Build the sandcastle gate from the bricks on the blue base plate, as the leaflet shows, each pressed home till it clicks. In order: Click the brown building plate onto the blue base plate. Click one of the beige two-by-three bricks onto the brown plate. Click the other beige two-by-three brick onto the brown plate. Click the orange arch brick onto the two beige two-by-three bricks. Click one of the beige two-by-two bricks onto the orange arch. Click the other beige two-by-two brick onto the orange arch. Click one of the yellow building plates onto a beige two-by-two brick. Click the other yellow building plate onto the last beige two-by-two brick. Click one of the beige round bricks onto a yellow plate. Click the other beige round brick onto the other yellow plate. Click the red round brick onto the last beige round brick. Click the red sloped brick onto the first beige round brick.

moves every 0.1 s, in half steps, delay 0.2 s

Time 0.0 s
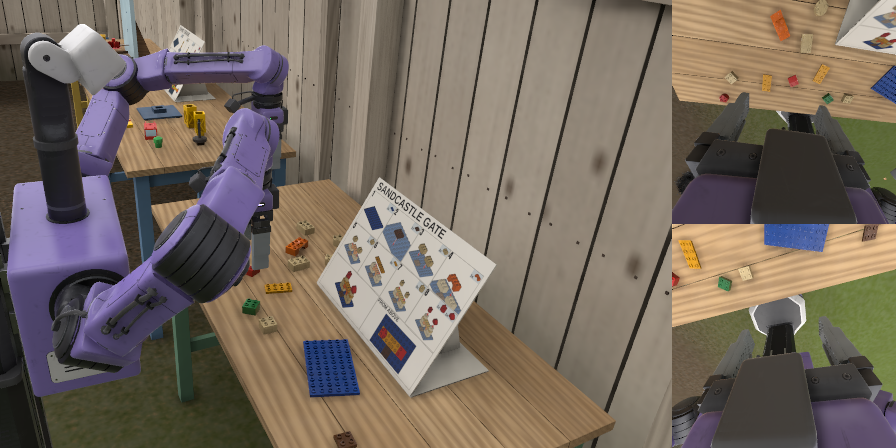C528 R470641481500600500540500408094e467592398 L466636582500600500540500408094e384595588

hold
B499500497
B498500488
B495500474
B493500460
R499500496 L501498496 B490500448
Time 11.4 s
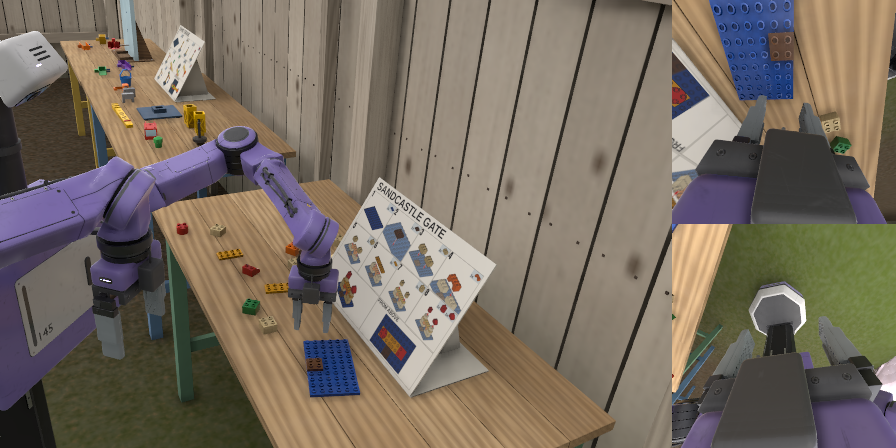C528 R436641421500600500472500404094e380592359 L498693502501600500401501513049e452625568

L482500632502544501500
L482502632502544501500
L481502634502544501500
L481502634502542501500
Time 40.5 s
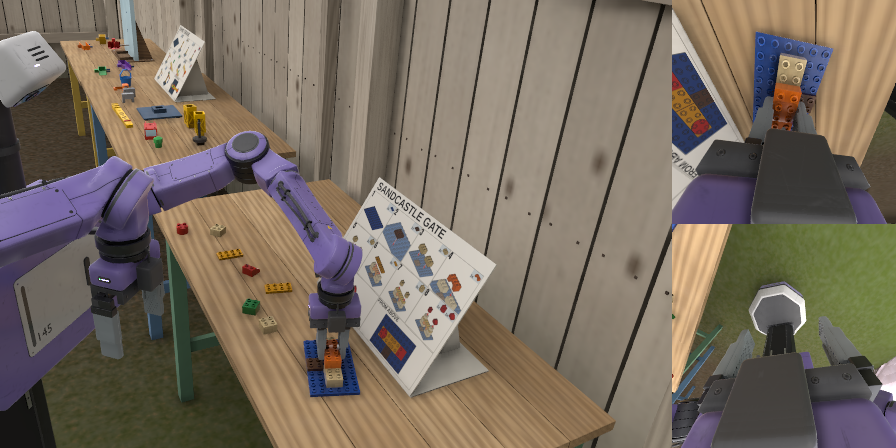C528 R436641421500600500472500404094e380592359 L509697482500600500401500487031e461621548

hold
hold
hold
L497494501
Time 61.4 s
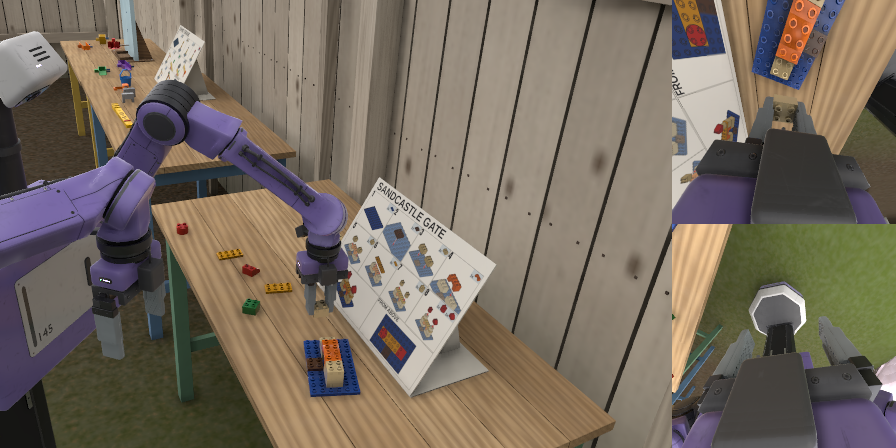C528 R436641421500600500472500404094e380592359 L503685501499600500404499471031e432585503

L515520478498518499500
L507516492498508499500
L501512498
L500506500
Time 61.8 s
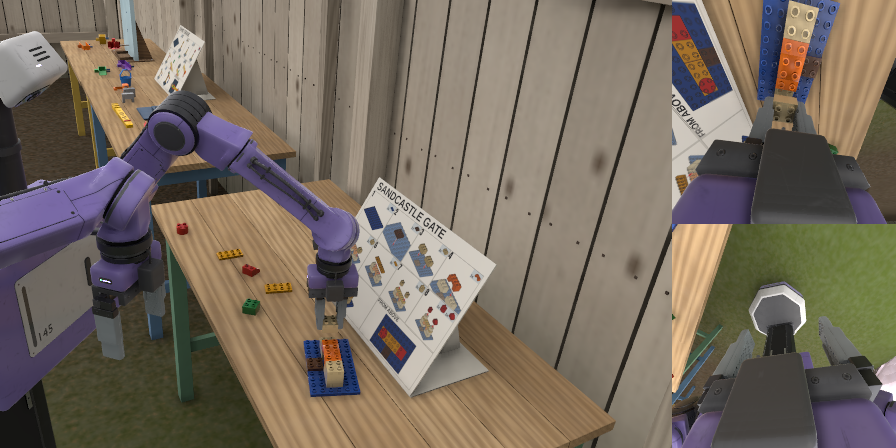C528 R436641421500600500472500404094e380592359 L507689494500600500401500487031e437588501

hold
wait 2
L499508504
L499516504
L499522504
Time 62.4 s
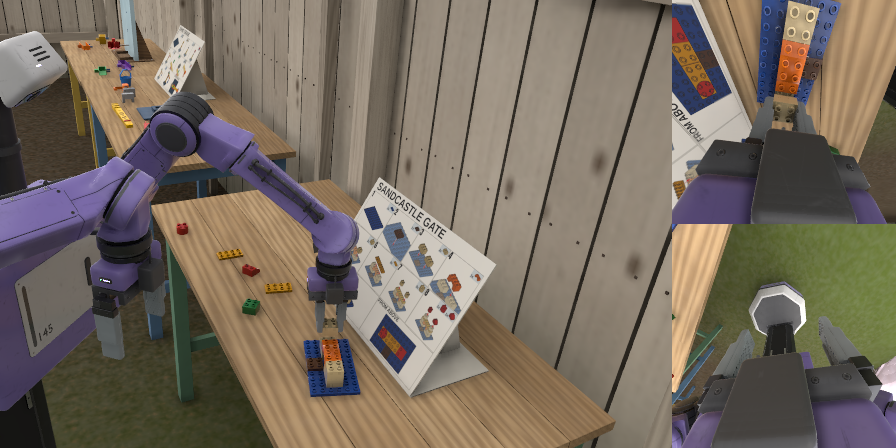C528 R436641421500600500472500404094e380592359 L507690494500600500401500487031e438589501

L499522502
L500520500
L501516498
L501512498
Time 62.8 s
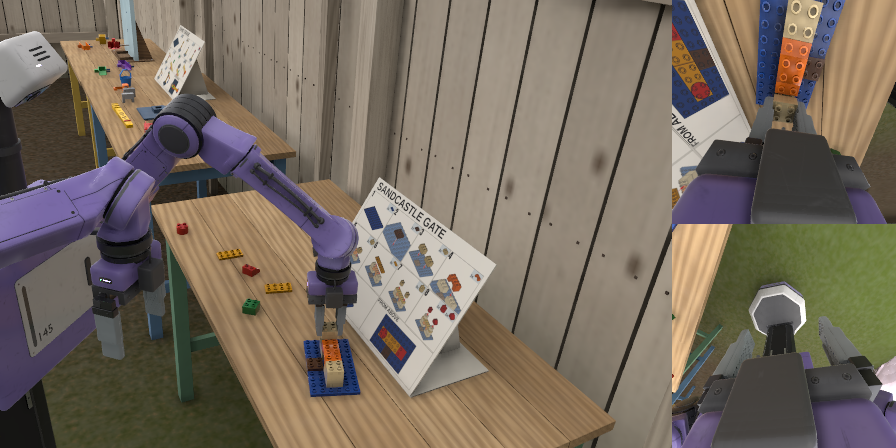C528 R436641421500600500472500404094e380592359 L507693495500600500401500487031e439590501

L501508498
L498506499
L498504499
hold
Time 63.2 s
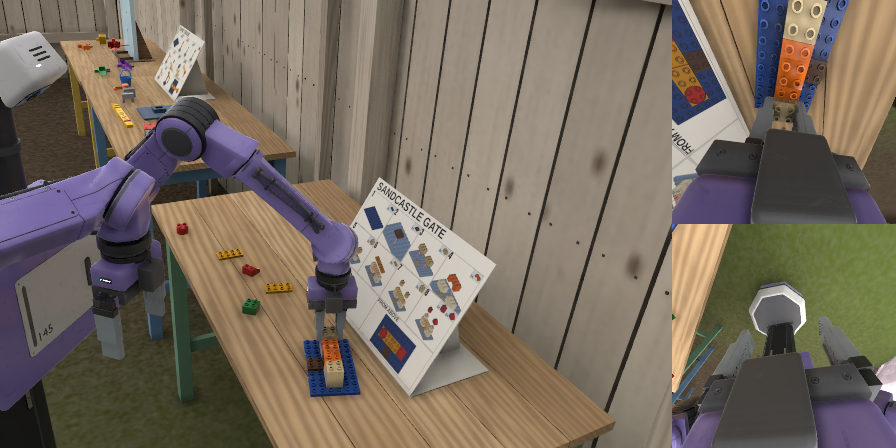C528 R436641421500600500472500404094e380592359 L508696494500600500401500487031e440591501

L500504500
L500508500
L500514500
L500520500
